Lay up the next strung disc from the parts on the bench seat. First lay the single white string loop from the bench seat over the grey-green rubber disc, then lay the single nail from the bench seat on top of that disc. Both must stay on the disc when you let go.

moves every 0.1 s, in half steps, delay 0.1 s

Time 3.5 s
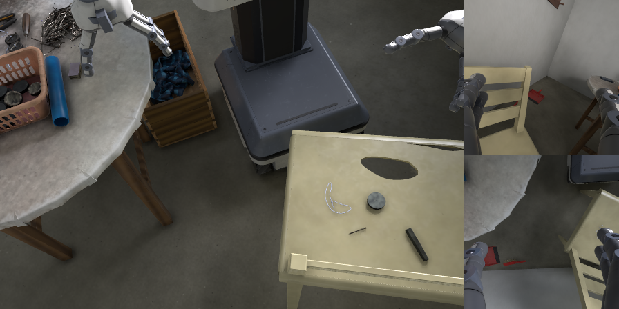C560 R437630377500600500595500531126t500425646i512574647m488574647e447579398 L571642364429508430430475567126t500575645i512426647m488426647e603633430

R500498502 L500498502
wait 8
R504498498498502500500t500501500i500499500m500499500
R520504484496512502500t500509500i500491500m500491500 L502496500
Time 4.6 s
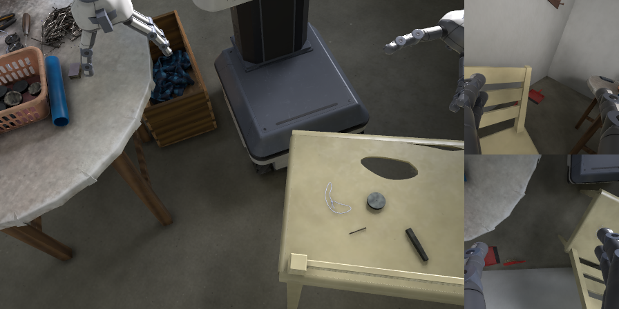C560 R437630377500600499595500531126t500425646i512573647m488573647e447579398 L571642364429508430430475567126t500575645i512426647m488426647e603633430

R540512468492524502500t500512500i500488500m500488500
R561520453488538502500t500511499i500489499m500489499 L506494500
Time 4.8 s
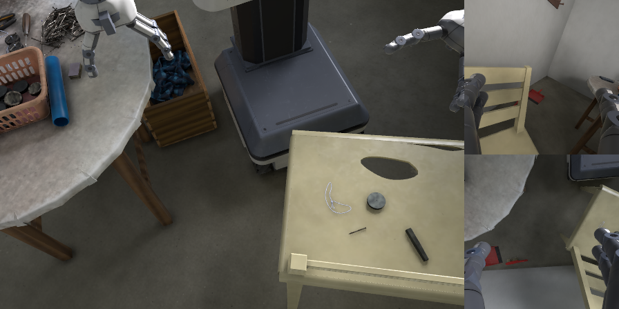C560 R441631374499600497597502523115t500433646i512565647m488565647e450580397 L571641364429508430430475567126t500575645i512426647m488426647e603633429

R573526445484546500500t500508499i500490499m500490499 L508492502498498500500
R585532443482552498500t500506500i500489500m500489500 L510488502
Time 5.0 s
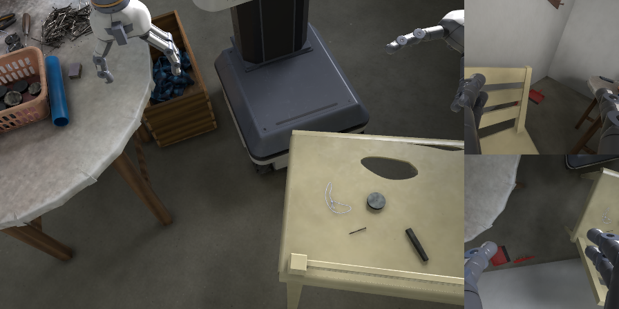C560 R448634368498600493600503508103t500439645i512559647m488559647e457583395 L572641364430508429430475567126t500575645i512426647m488426647e603633430

R591534445480556494500t500506500i500488500m500488500 L512488502498498498500
R597538447480558490500t500506500i500488499m500488499 L514486500498498498500
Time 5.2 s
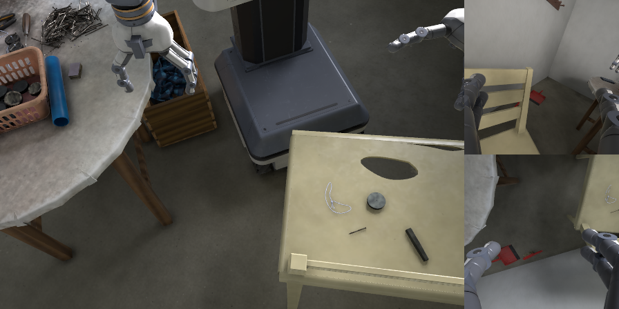C560 R457638362497599487599502488092t500443646i512552647m488552647e464586393 L573640364430508429429476567126t500575645i512426647m488426647e604632430

R599540451480558488500t500507500i500488494m500488494 L516486502496496498500
R600542457480560484500t500508500i500487489m500487489 L516484502
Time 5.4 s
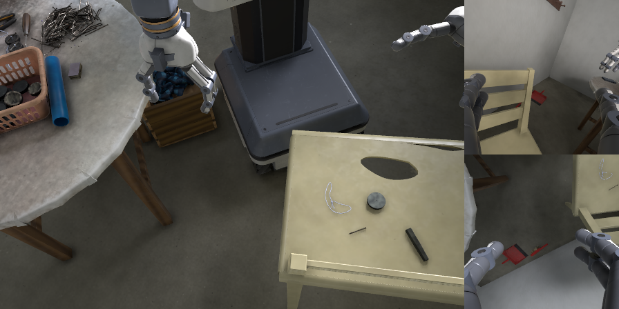C560 R466642356497598481595497468080t500447646i512543645m488543645e472590391 L574639364431507428429477566126t500575645i512426647m488426647e605631430

R600544463482562480500t500509500i500487486m500487486 L516482502496496498500
R600550471484562476500t500509496i500489490m500489490 L518480500
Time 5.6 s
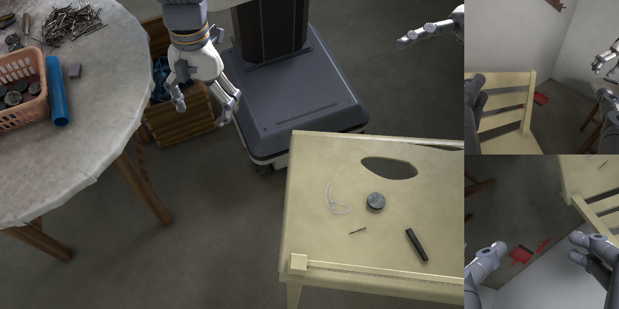C560 R477647352498597475585488449065t500452646i512534636m488534636e479594391 L576637364432507427428478565126t500575645i512426647m488426647e605630431

R600554475486562474500t500509492i500490495m500490495 L520480502496496498500
R600556483486564472500t500509488i500491498m500491498 L520480502496496498500
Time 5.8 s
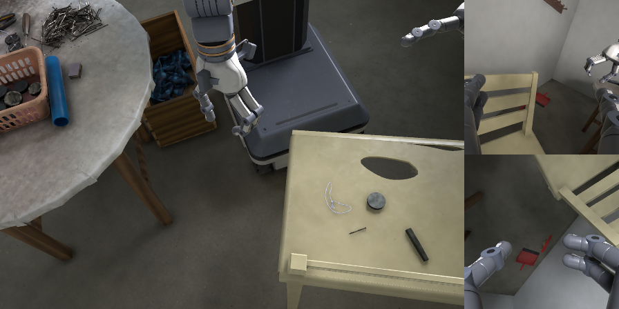C560 R487652348501596471571479433053t500458642i512528631m488528631e486600391 L578635364433507426427479565126t500575645i512426647m488426647e607629431

R600558489488564470500t500512487i500494499m500494499 L520480502496496498500
R596562497492564466500t500510492i500496500m500496500 L520480502496496498500
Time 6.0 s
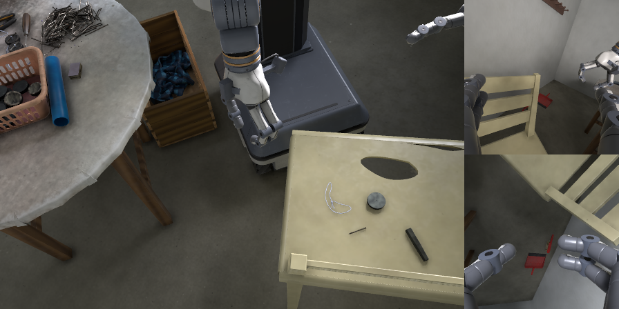C560 R497658347503594466552470420041t500465633i512523631m488523631e493605392 L580633364434506425426480564126t500575645i512426647m488426647e608628432

R592566501494564464500t500508496i500498500m500498500 L520480502496496498500
R586568509496564464500t500506499 L518480504496496498500
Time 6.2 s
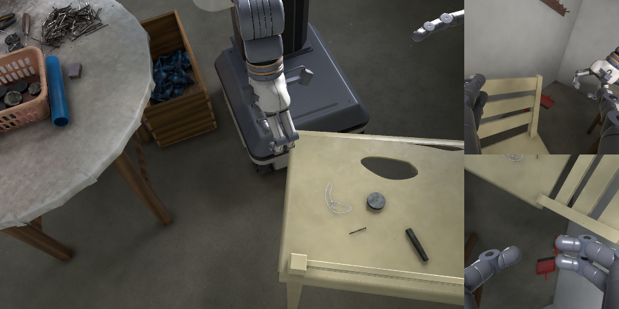C560 R507665346506593463529463412034t500471630i512522631m488522631e499611394 L582632364435506424425482563126t500575645i512426647m488426647e609626432

R580570515498564464500t500505500 L518480504496496500500
R574572521500564462500t500504500 L518480504496496500500
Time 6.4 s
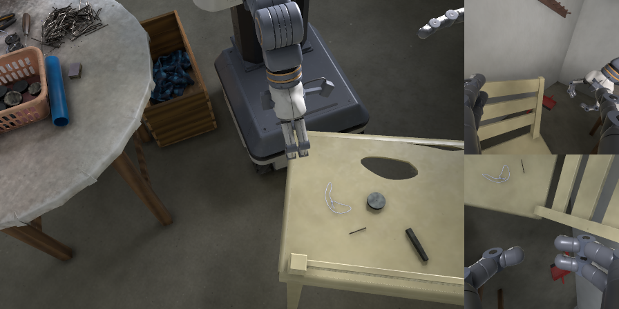C560 R515673347509591461504460408030t500475629i512521631m488521631e504618396 L584630364436505423424483562126t500575645i512426647m488426647e610625433

R568574525502564462500t500506499i500497499m500497499 L518480504498496498500
R562576531506562462500t500501500i500499500m500499500 L516482504498496498500
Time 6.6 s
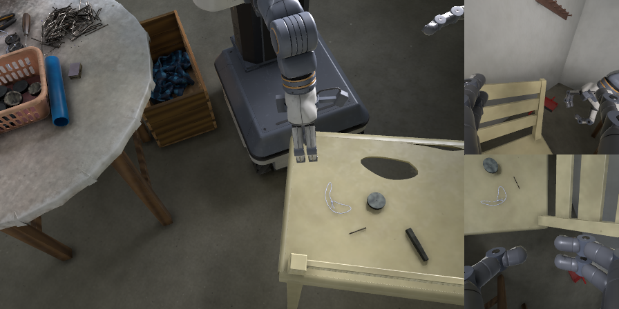C560 R522680349512590459478462410027t500477629i512521631m488521631e508624399 L586628365437505422423484561126t500575645i512426647m488426647e611624433

R558578533508562462500t500501500i500501500m500501500 L514484504498498498500
R550580539508562462500i500501500m500501500 L512486502496498498500
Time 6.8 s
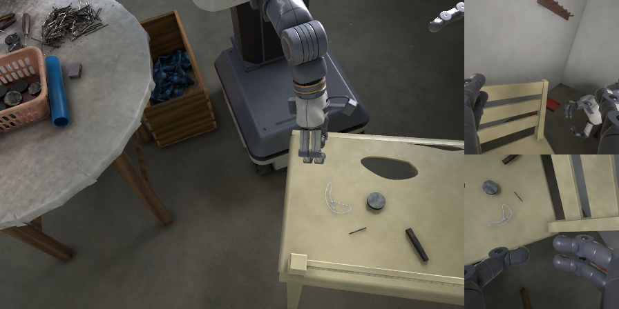C560 R529689352515590458455468417026t500478629i512520630m488520630e512631402 L588627365438505422422485561126t500575645i512426647m488426647e612623434

R544578542510562464500 L512486502
R535576546512560466500 L510488502498498500500
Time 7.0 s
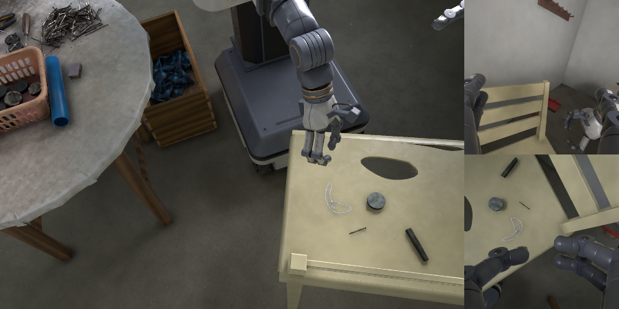C560 R533697356517589457434478428026t500478629i512521630m488521630e514638405 L589625365439504421422486560126t500575645i512426647m488426647e612622434

R529572544512556468500 L508490504498498500500
R520564542510548472500 L504492502
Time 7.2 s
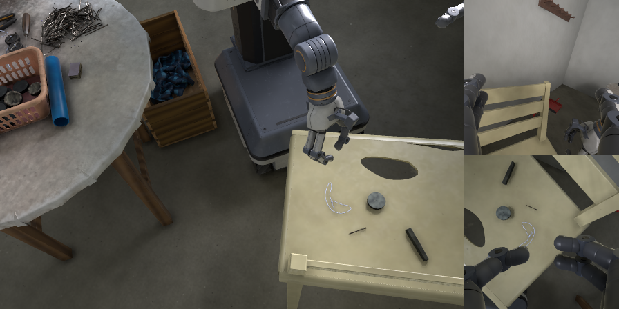C560 R537705360518589457419489442026t500478629i512521630m488521630e516644409 L590625365439504421421486560126t500575645i512426647m488426647e613622434

R512550534508538478500 L502494502
R506528522506522486500
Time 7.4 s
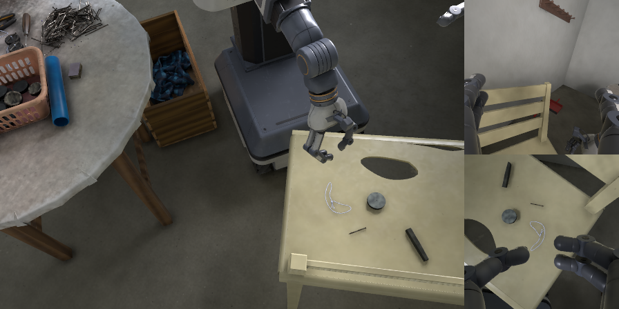C560 R538710364519588457411497454026t500478629i512521630m488521630e517648412 L590624365439504421421486560126t500575645i512426647m488426647e613622434

hold
hold
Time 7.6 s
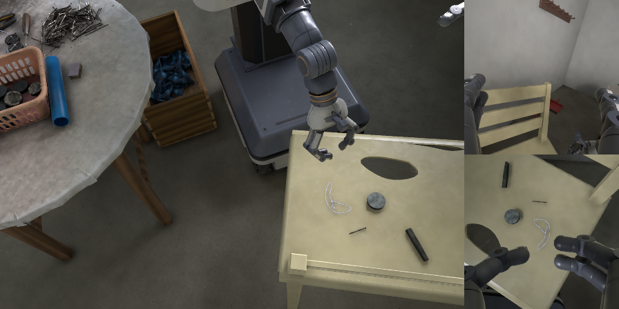C560 R539712365520588458410500457026t500478629i512521630m488521630e516649413 L590624365439503421421486560126t500575645i512426647m488426647e613622434

R498496500500500500500
hold
R500498500
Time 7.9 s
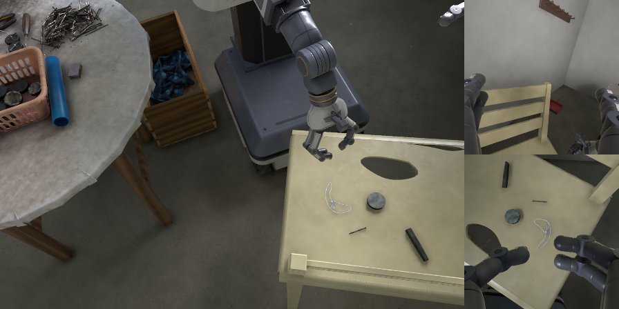C560 R539712365520588458410500457026t500478629i512521630m488521630e516649413 L590624365439503421421486560126t500575645i512426647m488426647e613622434

hold
hold
L498496502
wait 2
L500496502
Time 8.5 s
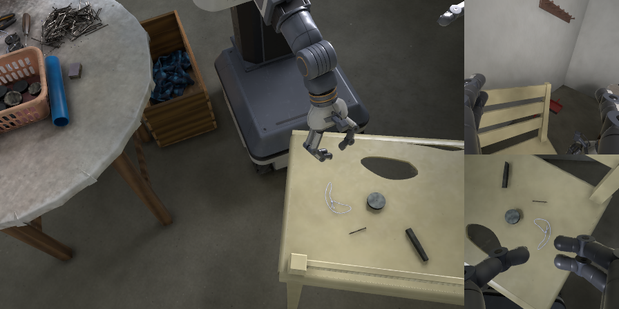C560 R539712365520588458410500457026t500478629i512521630m488521630e516649413 L590624365439503421421486560126t500575645i512426647m488426647e613622434

hold
hold
R500502502 L500502502
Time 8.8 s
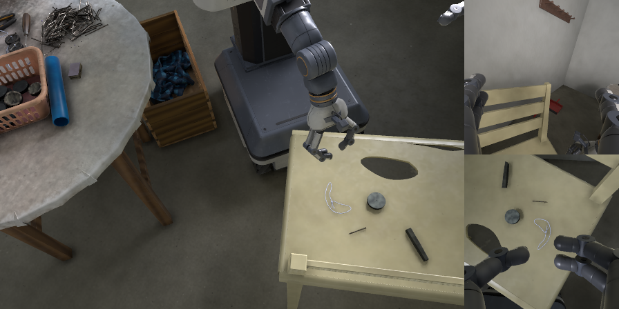C560 R539712365520588458410500457026t500478629i512521630m488521630e516649413 L590624365439503421421486560126t500575645i512426647m488426647e613622435

R500514502e500516500 L498516502e498516502
R500532500e500534500 L498532502e498534502
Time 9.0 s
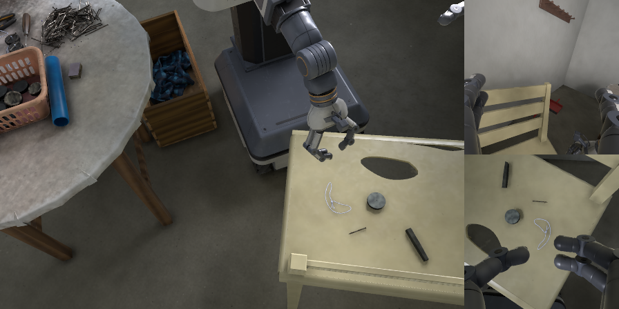C560 R539712365520588458410500457026t500478629i512521630m488521630e517650413 L590624365439503421421486560126t500575645i512426647m488426647e613623435

R498548500e500548498 L498546500e498546500
R498546500e500546500 L500544500e500546500
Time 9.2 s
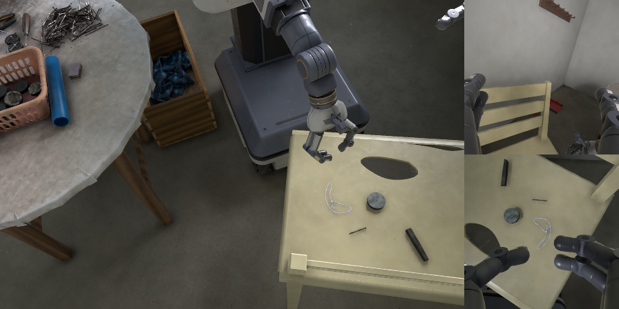C560 R539717365520588458410500457026t500478629i512521630m488521630e517655412 L590629365439503421421486560126t500575645i512426647m488426647e613627435

R500536500e500538500 L500538500e500540500
R500528502e500532500 L500530502e500532502
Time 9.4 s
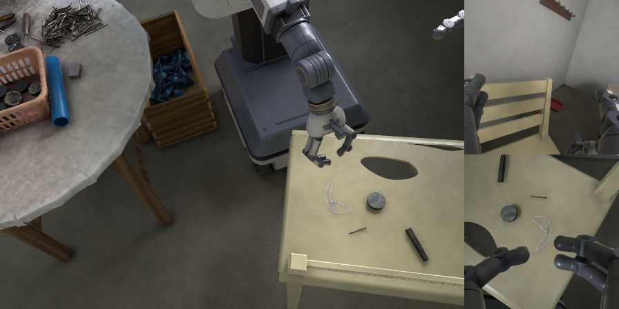C560 R539721365520588458410500457026t500478629i512521630m488521630e517659412 L590633365439503421421486560126t500575645i512426647m488426647e613632434

R500528502e500534500 L500530502e498534502
R500520502e500526500 L500520502e498524502
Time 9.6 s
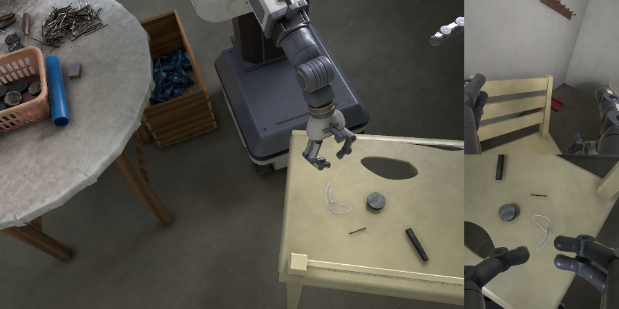C560 R539724365520588458410500457026t500478629i512521630m488521630e517661412 L590636365439503421421486560126t500575645i512426647m488426647e613633434

R500508500
hold
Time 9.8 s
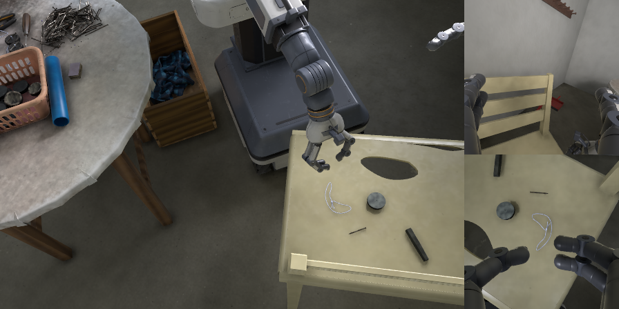C560 R539727365520588458410500457026t500478629i512521630m488521630e516664413 L590639365439504421421486560126t500575645i512426647m488426647e613637435

hold
hold
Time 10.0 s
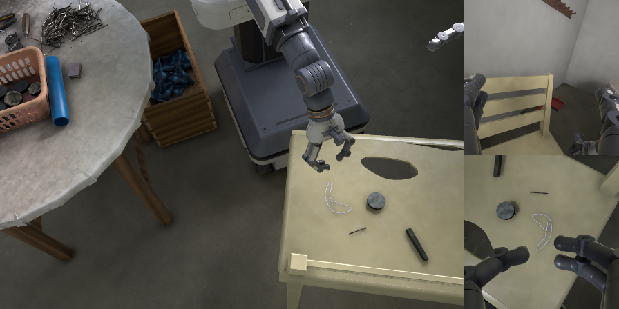C560 R539727365520588458410500457026t500478629i512521630m488521630e516664413 L590639365439503421421486560126t500575645i512426647m488426647e613636435

hold
R500516492506500504500t500496500i500504500m500504500
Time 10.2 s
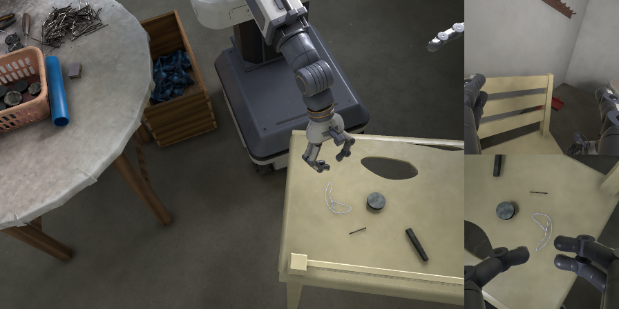C560 R539727365520588458410500457026t500478629i512521630m488521630e516664413 L590639365439503421421486560126t500575645i512426647m488426647e613637435

R502536484512502506500t500494500i500505500m500505500
R502556476518502508500t500495500
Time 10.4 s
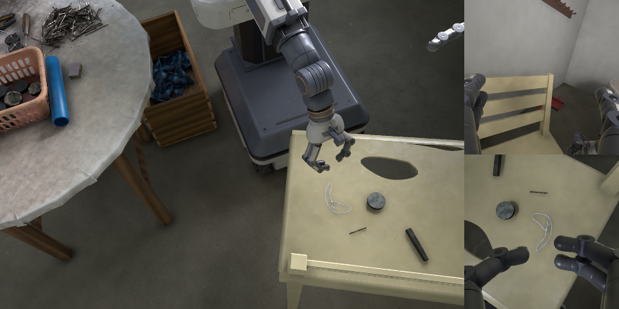C560 R539729364519590460410500457030t500476629i512523630m488523630e518666409 L590639365439503421421486560126t500575645i512426647m488426647e613637435

R502566474520502510500
R502570474522502510500
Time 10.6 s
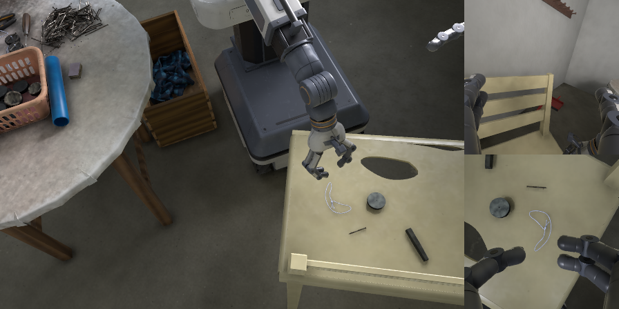C560 R539735362516593466409500458035t500473629i512525630m488525630e520671403 L590639365439503421421486560126t500575645i512426647m488426647e613637435

R504568476520502510500
R502558480518500508500
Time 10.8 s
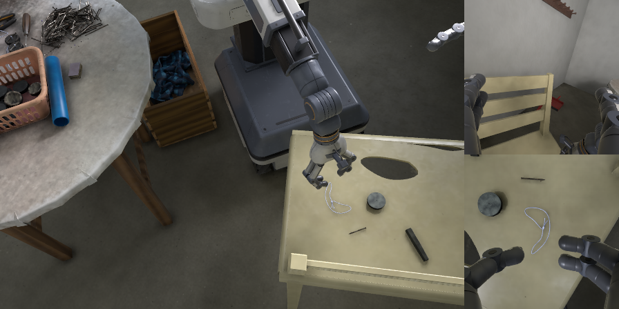C560 R539741360513595471409500459036t500473629i512526630m488526630e522674399 L590639365439504421421486560126t500575645i512426647m488426647e613637435

R502546484514500508500
R500526492
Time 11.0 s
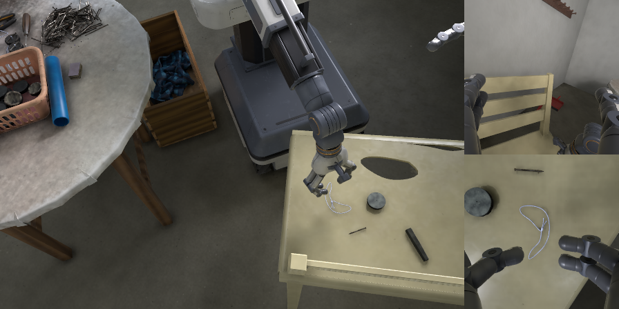C560 R539749357510597479409500459037t500472629i512526630m488526630e525680391 L590639365439504421421486560126t500575645i512426647m488426647e613637435

R500508498504502502500
L498498502
